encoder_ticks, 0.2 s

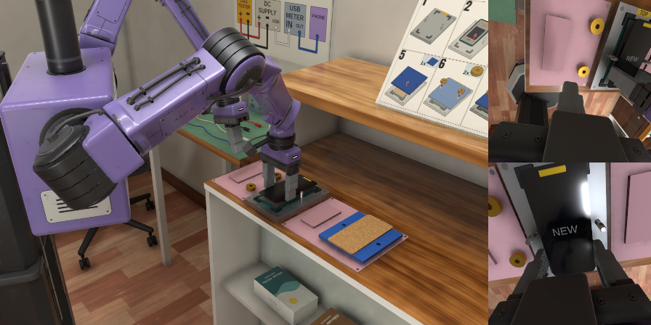R joints 118 -15 39 75 -20 -61 48, 492 69 46, 0 0 -100, 42 -91 0, 68. L joints 156 21 4 129 -8 -26 40, 418 207 106, 12 -25 -96, 41 -87 28, 0. Torso joints 699. Base. Camera 154 -894 654, 22 86 -46, 97 -26 -2
3389,1878,2493,2899,1825,1357,2591,68,3826,2282,2099,3516,1956,1754,2503,0,699,0,0,2048

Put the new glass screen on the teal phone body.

3384,1880,2496,2900,1814,1361,2596,64,3824,2283,2099,3516,1955,1756,2502,0,700,0,0,2048
